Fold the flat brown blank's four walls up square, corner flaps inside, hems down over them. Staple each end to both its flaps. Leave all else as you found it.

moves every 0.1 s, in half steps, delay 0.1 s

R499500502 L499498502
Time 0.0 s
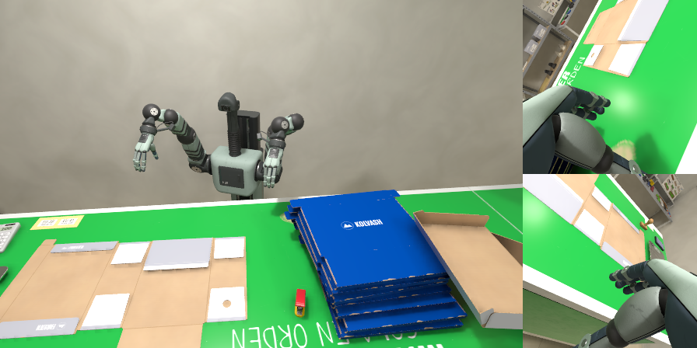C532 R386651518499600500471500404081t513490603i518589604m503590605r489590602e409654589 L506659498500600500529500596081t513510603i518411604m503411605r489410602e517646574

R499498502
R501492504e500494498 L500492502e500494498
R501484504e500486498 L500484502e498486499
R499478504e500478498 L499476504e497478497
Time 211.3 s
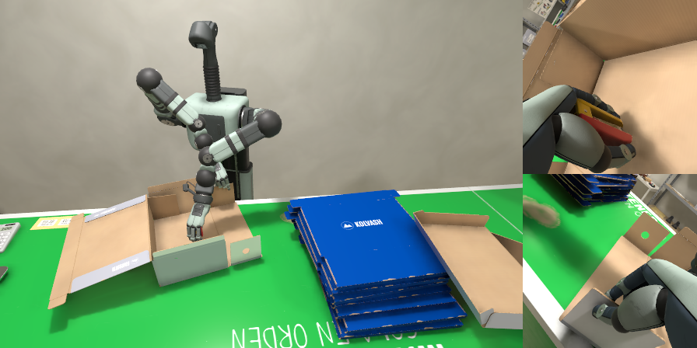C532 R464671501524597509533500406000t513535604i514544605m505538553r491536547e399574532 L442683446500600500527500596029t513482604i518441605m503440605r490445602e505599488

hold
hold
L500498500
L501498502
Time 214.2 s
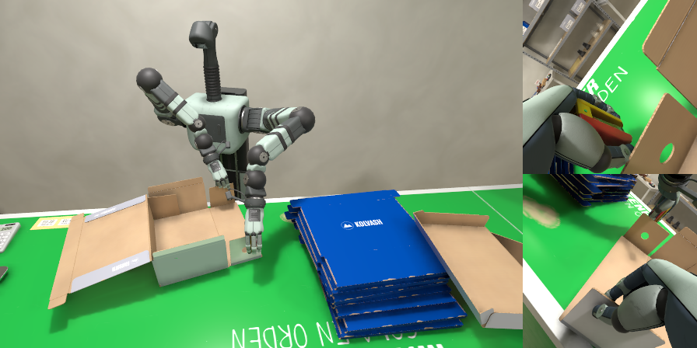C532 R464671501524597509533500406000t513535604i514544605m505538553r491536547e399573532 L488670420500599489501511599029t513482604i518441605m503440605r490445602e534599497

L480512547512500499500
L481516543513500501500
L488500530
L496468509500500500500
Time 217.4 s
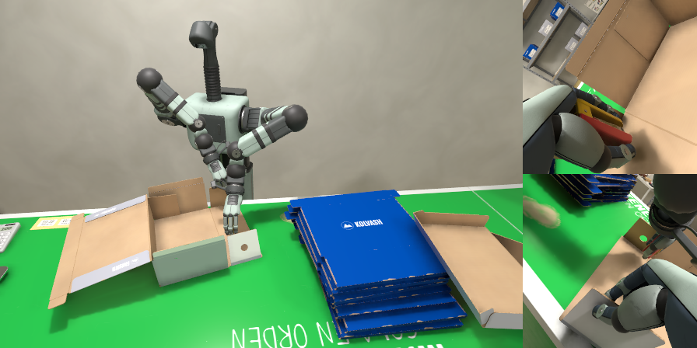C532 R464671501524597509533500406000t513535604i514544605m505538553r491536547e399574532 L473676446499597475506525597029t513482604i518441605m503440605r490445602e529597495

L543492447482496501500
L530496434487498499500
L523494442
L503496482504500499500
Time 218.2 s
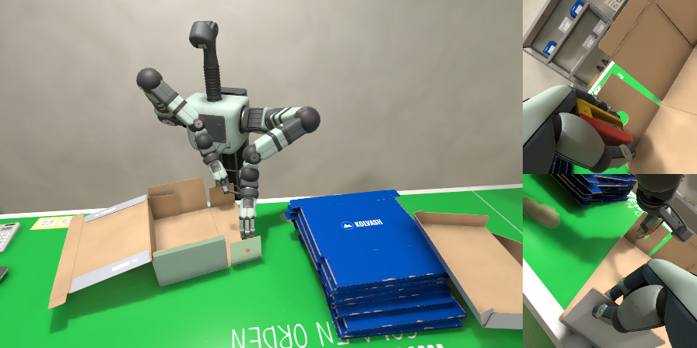C532 R464671501524597509533500406000t513535604i514544605m505538553r491536547e399574532 L483675441500596472501528596029t513482604i518441605m503440605r490445602e536599499

L493500519
hold
hold
Rt502511496i502489496
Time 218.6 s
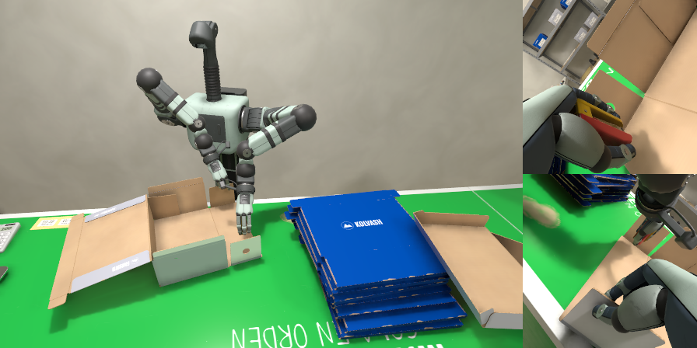C532 R464671501524597509533500406000t513535604i514544605m505538553r491536547e399574532 L481675445500597476500524597029t513482604i518441605m503440605r490445602e535598498

hold
L497498503
L495498505
hold
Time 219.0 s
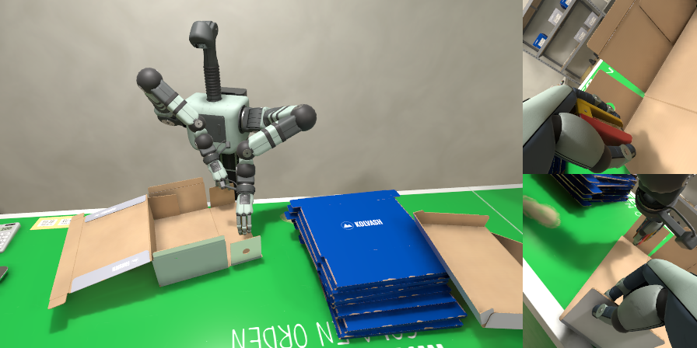C532 R464671501524597509533500406000t513535604i514544605m505538553r491536547e399574532 L481675445500597476500524597029t513482604i518441605m503440605r490445602e535598498

hold
L496468495508502500500
L493438489516502500500
L492424488521500500500
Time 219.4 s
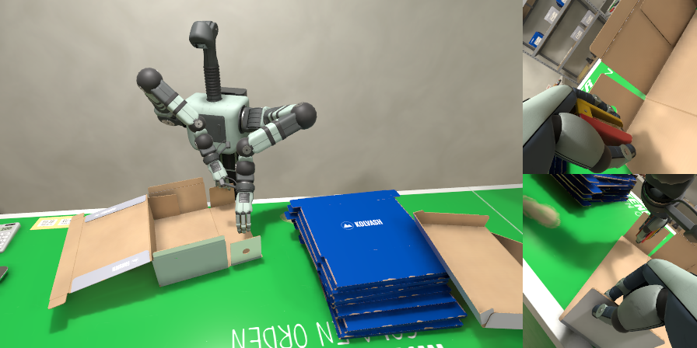C532 R464671501524597509533500406000t513535604i514544605m505538553r491536547e399574532 L481671444500598480501520598029t513482604i518441605m503440605r490445602e535596499

L495432483521500500500
L507458459519500501500
L523488432516500500500
L530502419516500500500
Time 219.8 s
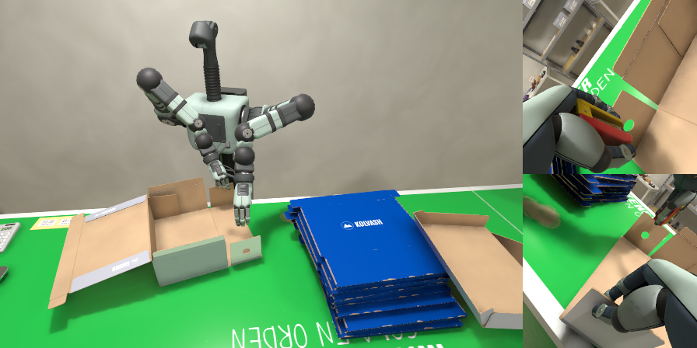C532 R464671501524597508533500406000t513535604i514544605m505538553r491536547e399574532 L481660437500600495500505600029t513482604i518441605m503440605r490445602e534590501

L532504419516500500500e467520470
L530502419515500500500
L527504426515500500500
L515514456510500499500
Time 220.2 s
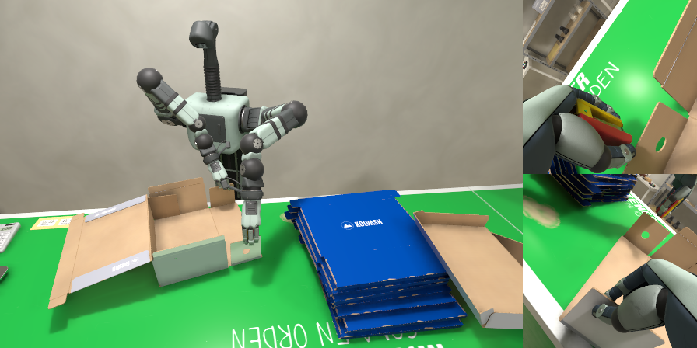C532 R464671501524597509533500406000t513535604i514544605m505538553r491536547e399573531 L488662418500600509501491600029t513482604i518441605m503440605r490445602e526594496

L505526488508500500500
L501532504508500500500
L500530506506498500500
L495518514
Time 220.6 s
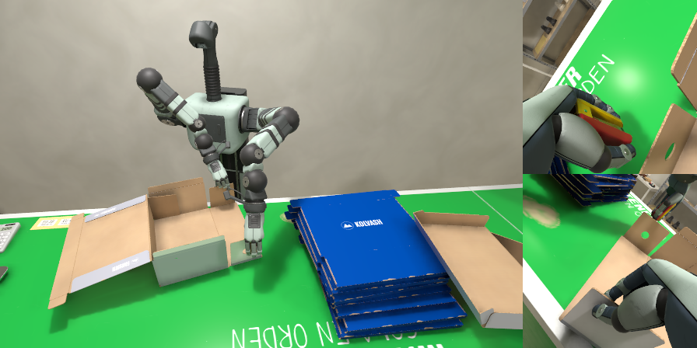C532 R464671501524597509533500406000t513535604i514544605m505538553r491536547e399573532 L489668415500599516501484599029t513482604i518441605m503440605r490445602e520597491

L490504524500500500500
L489496528
L490492525
L494480514496500499500
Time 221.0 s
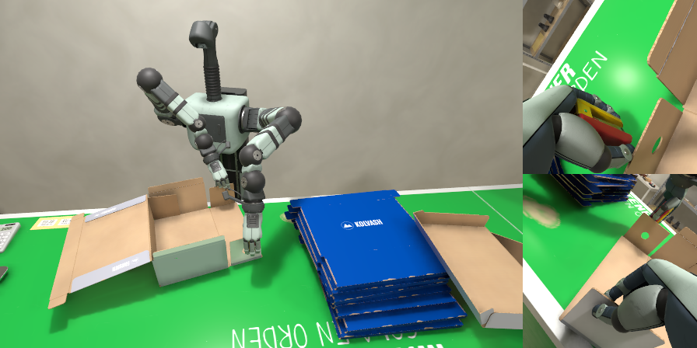C532 R464671501524597509533500406000t513535604i514544605m505538553r491536547e399573532 L488669419500599517501483599029t513482604i518441605m503440605r490445602e522597492

L499466502494500500500
L501460498492500500500
L503462495492500500500
L501476498
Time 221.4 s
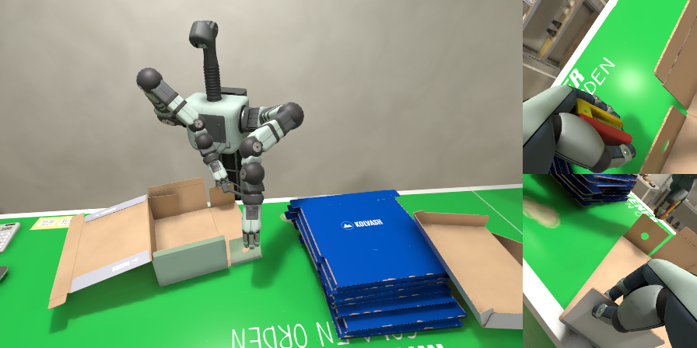C532 R464671501524597509533500406000t513535604i514544605m505538553r491536547e399573532 L488663419500599512501488599029t513482604i518441605m503440605r490445602e523594494

hold
hold
hold
hold
L477496531496500499500
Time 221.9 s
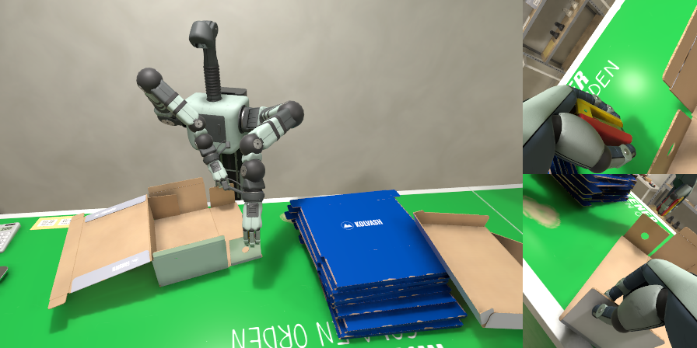C532 R464671501524597509533500406000t513535604i514544605m505538553r491536547e399573532 L488661418500599511500489599029t513482604i518441605m503440605r490445602e524593494

L458496557492500500500
L450496566490500501500
L449496564489500499500e505496505
L451498563491500498500
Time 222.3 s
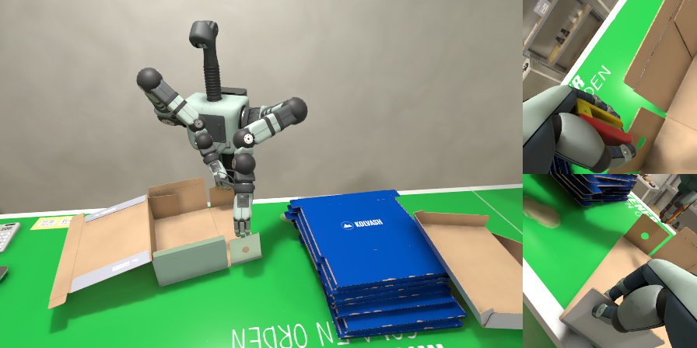C532 R464671501524597509533500406000t513535604i514544605m505538553r491536547e399573532 L480661430500600505501495600029t513482604i518441605m503440605r490445602e527591497

L450504559494500500500
L443520541496506499500
L434540524498514501500
L432552517500518500500
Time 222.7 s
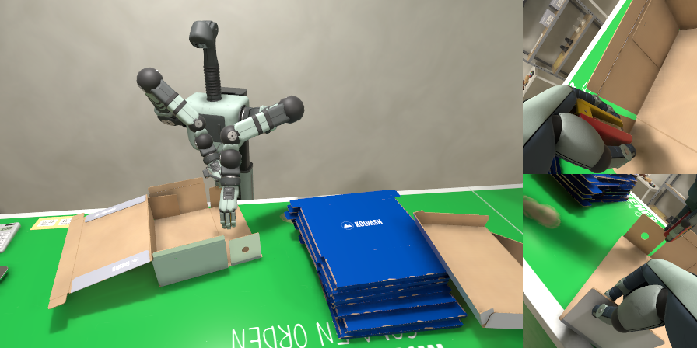C532 R464671501524597509533500406000t513535604i514544605m505538553r491536547e399573531 L468664440500600500504500600029t513482604i518441605m503440605r490445602e524590496

L431552515500518500500
L431552515500516500500
L432552517500516500500
L432550519500516500500e452534478
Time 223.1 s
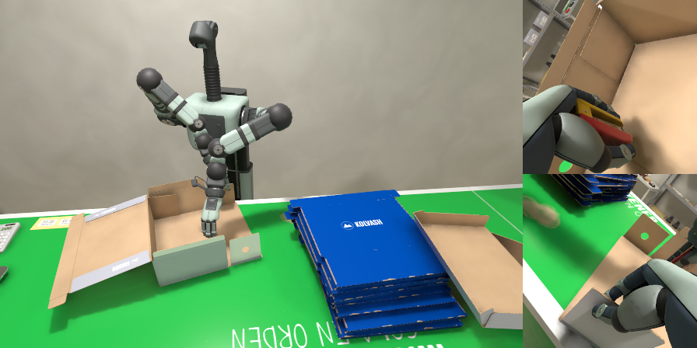C532 R464671501524597509533500406000t513535604i514544605m505538553r491536547e399574531 L453676443500600500517500599029t513482604i518441605m503440605r490445602e514594491

L438548515498516501500
L461544511498510501500
L489536505
L501518502
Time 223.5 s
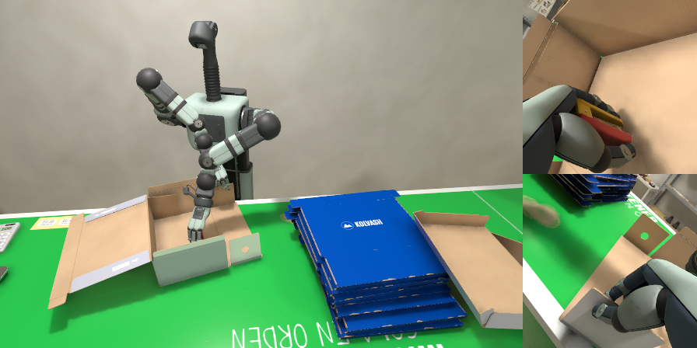C532 R464671501524597509533500406000t513535604i514544605m505538553r491536547e399574532 L442687445500600500526500596029t513482604i518441605m503440605r490445602e504601487

L501504502
hold
hold
hold
hold
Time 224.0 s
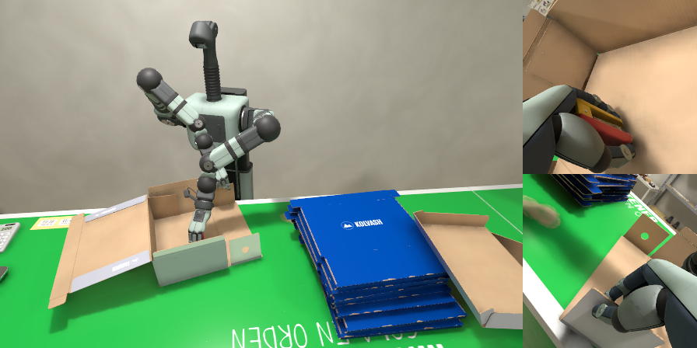C532 R464671501524597509533500406000t513535604i514544605m505538553r491536547e399574532 L443689445500600500526500597029t513482604i518441605m503440605r490445602e504602487

hold
L501498502
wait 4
L499504502
L499508502
L499508502
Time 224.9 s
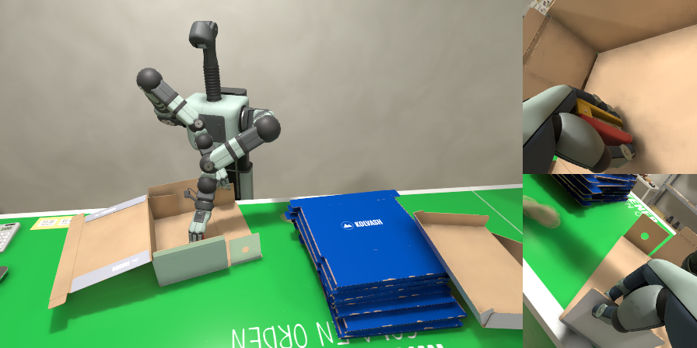C532 R464671501524597509533500406000t513535604i514544605m505538553r491536547e399574532 L443689445500600500526500597028t513482604i518441605m503441605r490445602e504603486

L501510504
hold
hold
hold
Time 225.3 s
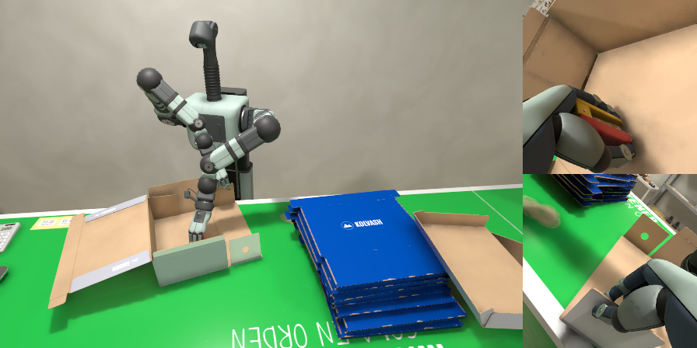C532 R464671501524597509533500406000t513535604i514544605m505538553r491536547e399574531 L443690445500600499526501597028t513482604i518441605m503441605r490445602e504603486

R475476499498500507500 L501510502
R450454493494498514500
R441454487494498516500
R439464482494500516500t502512495i502487494
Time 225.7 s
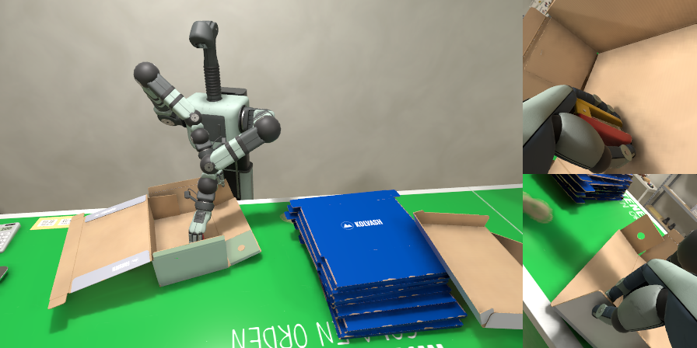C532 R457665500518598506534499406000t513535604i514544605m505538553r491536547e396569536 L443690445500600499526501597028t513482604i518442605m503441605r490445602e504603486

R438476480494500516500t502514494i503484492
R436484478495500518500t503517492i504482490
R435494476495500518500t503520490i504480489
R435502476494500516500t503523488i505479488
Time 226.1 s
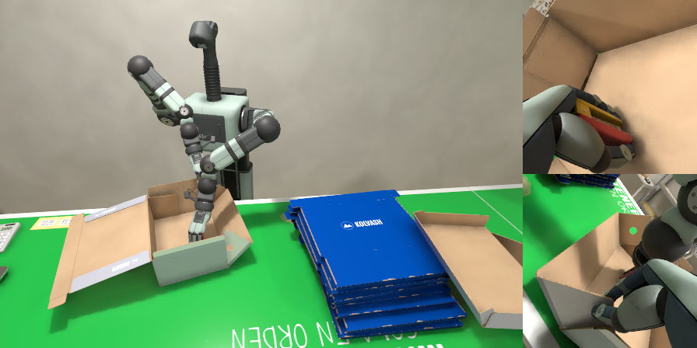C532 R443661495505600502534500406000t514534604i514543604m505538553r491536547e389565542 L442690445500600499526501597028t513482604i518442605m503441605r490445602e504603486

R436510478494500516500t503525487i505477487
R438520480494500516500t502525487
R443532480494500516500e488518480
R450536483494500516500i505476486
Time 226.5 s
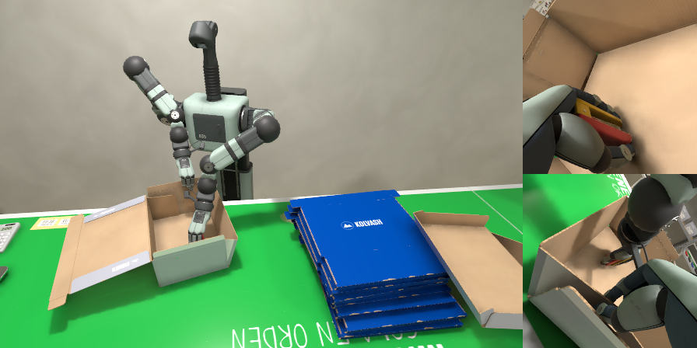C532 R429665490493600498534500406000t514535604i514543605m505538553r491536547e385565542 L442690445499600499526501597028t513482604i518442605m503441605r490445602e504603486

R468524490
L504510505
R499500502499502502500
R501498502
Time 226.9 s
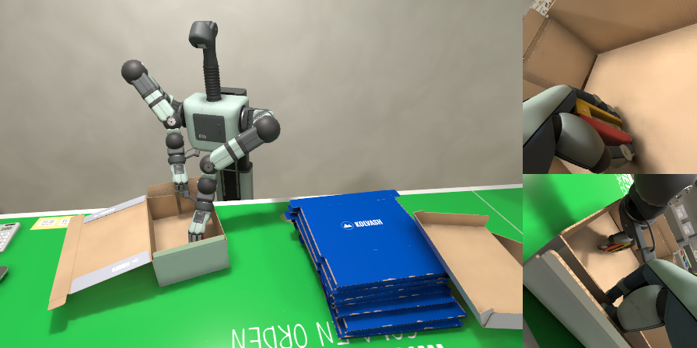C532 R423669488488599496534500406000t514535604i514543605m505538553r491536547e384568539 L442690445499600499526501597028t513482604i518442605m503441605r490445602e504603486

R501498502500500500500
hold
hold
L502470506
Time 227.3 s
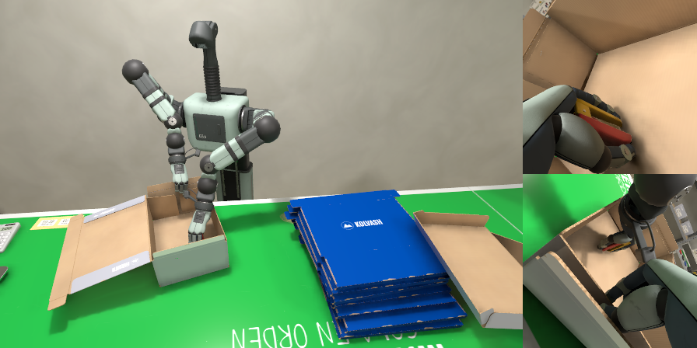C532 R423669488487599496533500406000t514535604i514543605m505538553r491536547e385568539 L442690445499600499526501597028t513482604i518441605m503441605r490445602e504603486

L501428504
R499498502 L499404502
R499500504 L499402504
R497502503 L499402504
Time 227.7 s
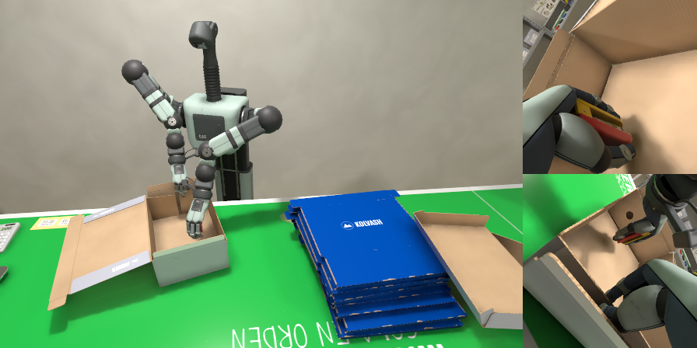C532 R423669488487599496533500406000t514535604i514543605m505538553r491536547e385568539 L443675445500600499526500597028t513482604i518441605m503441605r490445602e506595489

L500406500e510464520
L509426489e514478515
L519446480502502501500e515484510
L522454475e513488509
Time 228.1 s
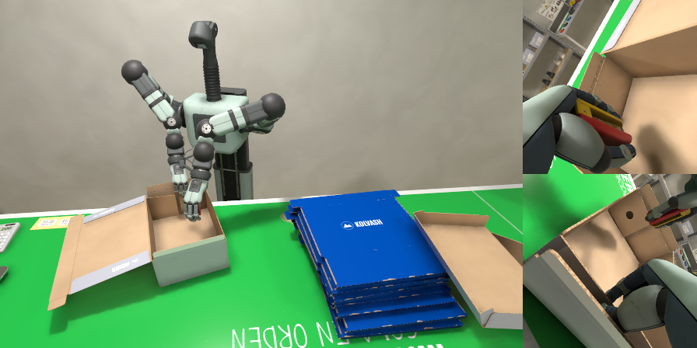C532 R423669488487599496534500406000t514535604i514543605m505538553r491536547e384568539 L444657443500600500526500597028t513482604i518441605m503441605r490445602e508587494

L524458475500498500500
L524472475500486500500
L526490472501474502500
L527500472502468501500
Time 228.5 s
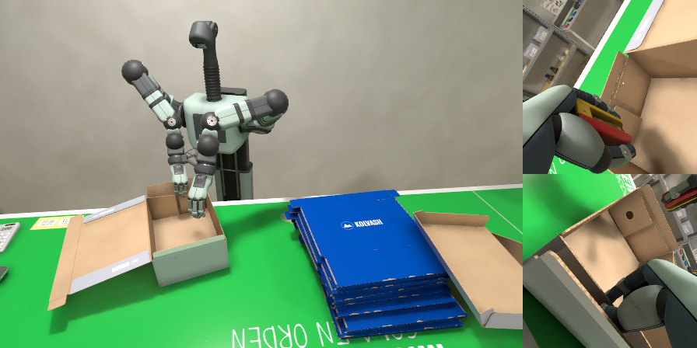C532 R423669488487599496533500406000t514535604i514543605m505538553r491536547e384568539 L450650437499600501520499598028t513482604i518441605m503441605r490445602e511584496

L527502470502468501500
L527500470502468501500
L527498472502468499500
L528498474502468499500
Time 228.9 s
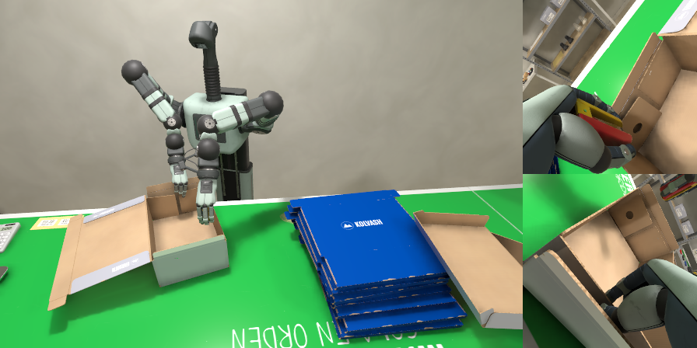C532 R423669488487599496533500406000t514535604i514543605m505538553r491536547e384568539 L456650429498600502495497600028t513482604i518441605m503441605r490445602e507585495

L527500472502468501500
L527500472502468501500e461506494
L526498474502470501500
L515496486500482500500
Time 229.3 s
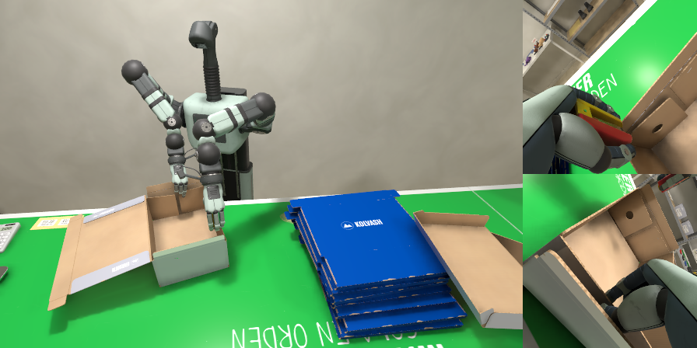C532 R423669488487599496533500406000t514535604i514543605m505538553r491536547e384568539 L462650422496600504468495595028t513482604i518441605m503441605r490445602e498586493

L505498496500494500500
hold
hold
Lt500493499i500504499m500502500
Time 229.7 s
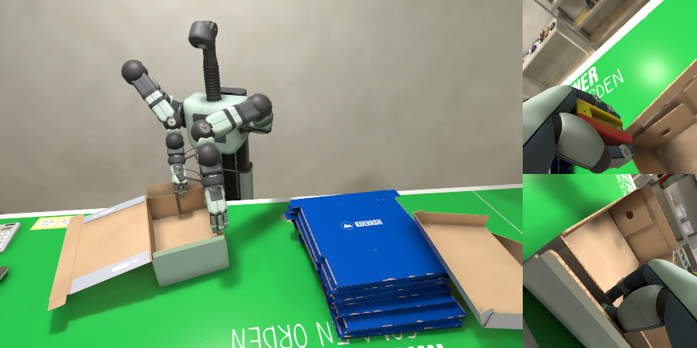C532 R423669488487599496533500406000t514535604i514543605m505538553r491536547e384568539 L463650421496600504466495594028t513482604i518441605m503441605r490445602e497587493

Rt502524487 Lt500498500i500502500m500501500
Lt500501500i500499500m500499500
Lr500499500
Li500499500m500499500r500498500
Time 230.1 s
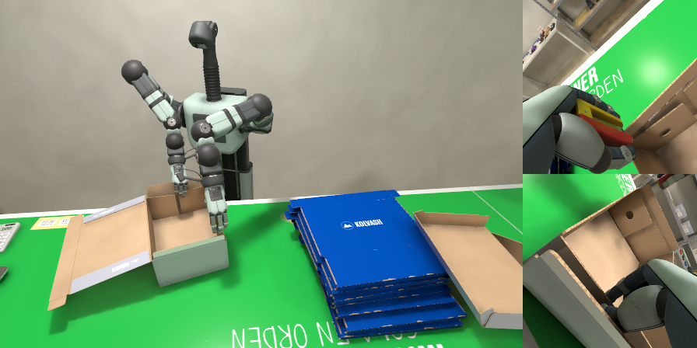C532 R423669488487599496534500406000t513535604i514543605m505538553r491536547e384568539 L463650421496600504466495594033t513484605i518440606m503439605r490445602e497587493

Lt500499500m500499500r500498500
Lt500501500i500498500m500498500r500496500
Lt500501499i500497499m500497499
hold
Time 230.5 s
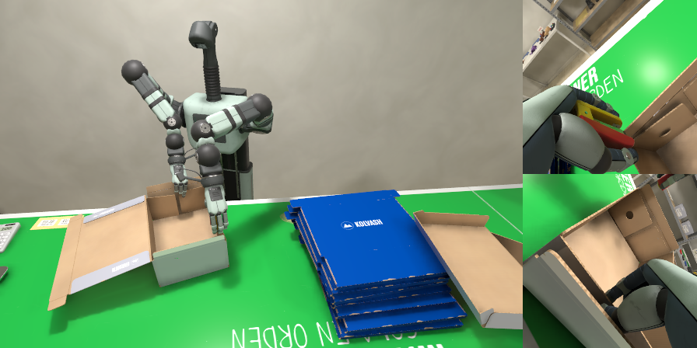C532 R423669488487599496533500406000t513535604i514543605m505538553r491536547e384568539 L463650421496600504466495594039t512487605i518437606m503436606r490442602e497587493

hold
Lt501497500r500497500
Lm500501500r500499500
hold
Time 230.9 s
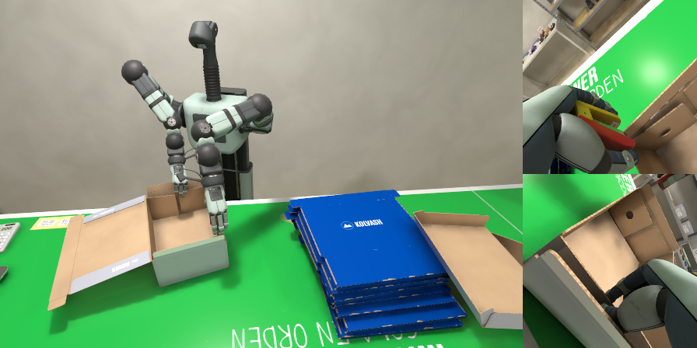C532 R423669488487599496533500406000t513535604i514543605m505538553r491536547e384568539 L463650421496600504466495594042t513488604i518434605m503434605r489439602e497587493

Lt500498500
hold
hold
L504516499498500501500
L507528494498498501500
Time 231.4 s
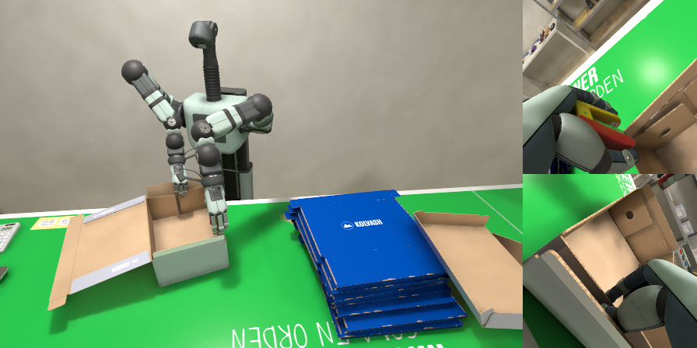C532 R423669488487599496533500406000t513535604i514543605m505538553r491536547e384568539 L463650421496600503466495594041t513488604i518434605m503434605r490439602e497587493

L505520496498498501500
L500504500
hold
L499498504
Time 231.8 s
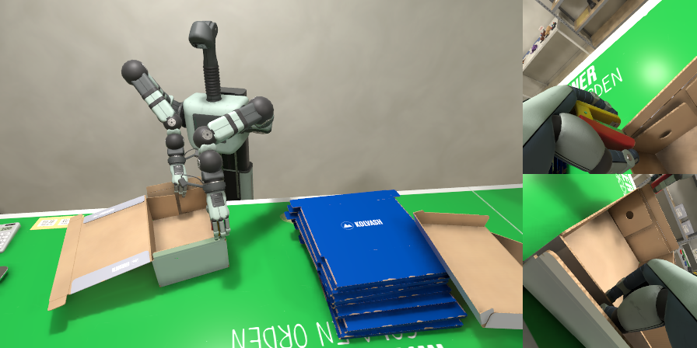C532 R423669488487599496533500406000t513535604i514543605m505538553r491536547e384568539 L464654419495600502465496594041t513488604i518434605m503434605r490439602e498589492

hold
hold
L499502502
L499506502
L501508504
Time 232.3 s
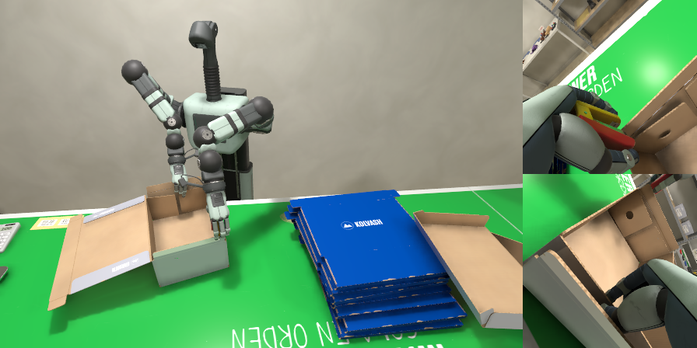C532 R423669488487599496533500406000t513535604i514543605m505538553r491536547e384568539 L464654419495600502465496594041t513488604i518434605m503434605r490439602e498589492

L501510504
L499510504
L499508502
L501508502
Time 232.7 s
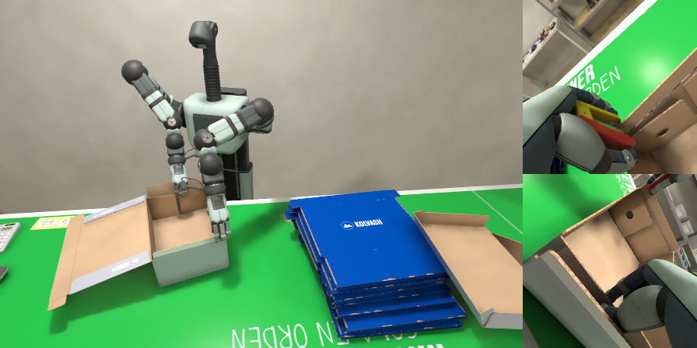C532 R423669488487599496533500406000t513535604i514543605m505538553r491536547e384568539 L464657420495600502465496594041t513488604i518434605m503434605r490439602e499590491

L501508502
L499510504
L499510504
L501510502
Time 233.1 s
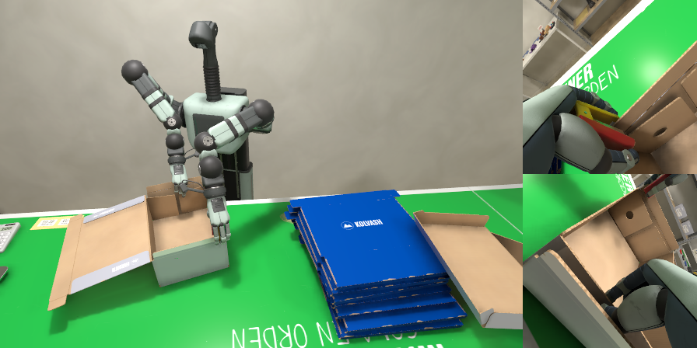C532 R423669488487599496533500406000t513535604i514543605m505538553r491536547e384568539 L464660420495600502465496594041t513488604i518434605m503434605r490439602e499591491

L501510502
L501510504
L499508504
L499508502
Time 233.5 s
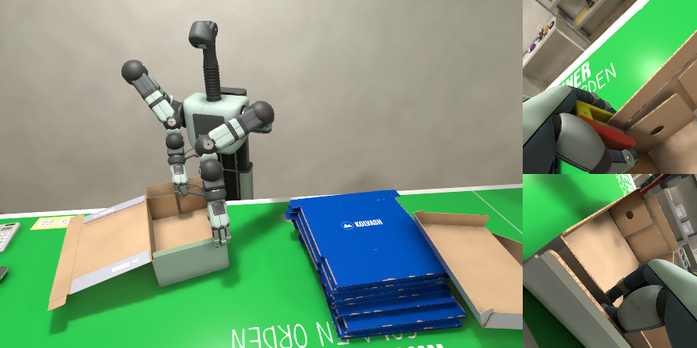C532 R423669488487599496533500406000t513535604i514543605m505538553r491536547e384568539 L464662419495600502465496594041t513488604i518434605m503434605r490439602e499592490

L499508502
L501508502
L501510504
L499510504
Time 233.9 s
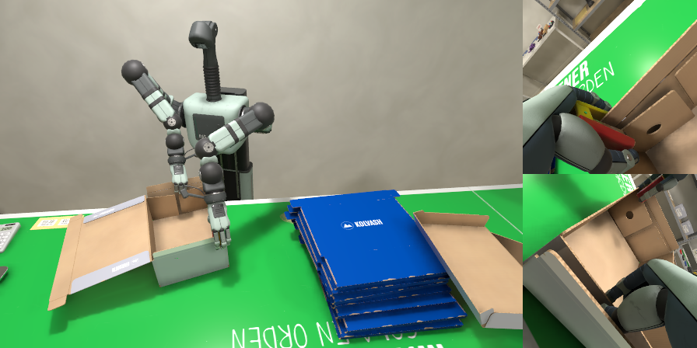C532 R423669488487599496533500406000t513535604i514543605m505538553r491536547e384568539 L464664419495600502465496594041t513488604i518434605m503434605r490439602e499593490

L499506502
hold
hold
L489500499
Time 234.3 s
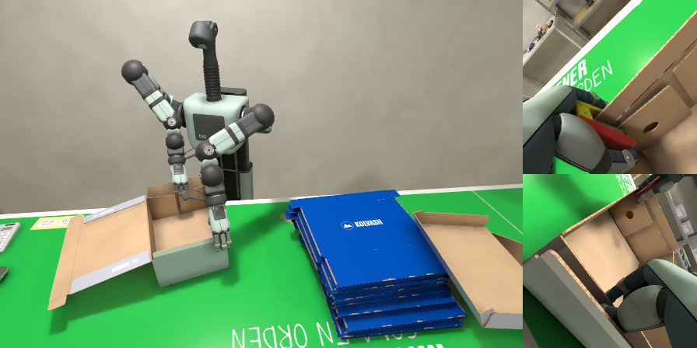C532 R423669488487599496533500406000t513535604i514543605m505538553r491536547e384568539 L464666419495600502465496594041t513488604i518434605m503434605r490439602e499594490

L479502493t499489499i500506500m500503500
L473502491499500498500t500477495i499513498m501507498
L473500491t502466489i499520496m501511498
L475502492t503473491i499516496m500508498
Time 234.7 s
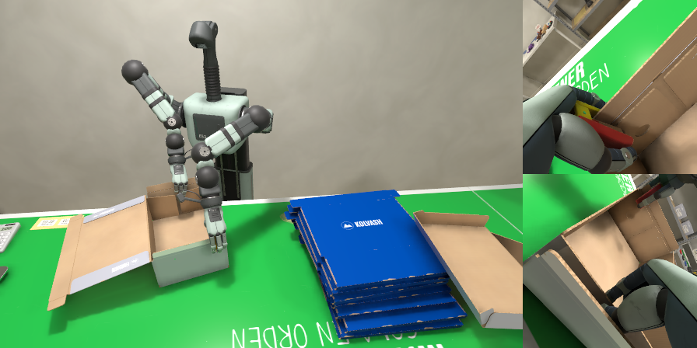C532 R423669488487599496533500406000t513535604i514543605m505538553r491536547e384568539 L460667418495600502465496594033t512483604i518438605m503437605r490439602e494595489

L478502494t502480495i500513498m500507499r500502500
L485502498t502487497i500509498m500505499r500503500
Rt501524488 Lt503491498i500506499m500504499
L499502502t503494499i500504500m500503500
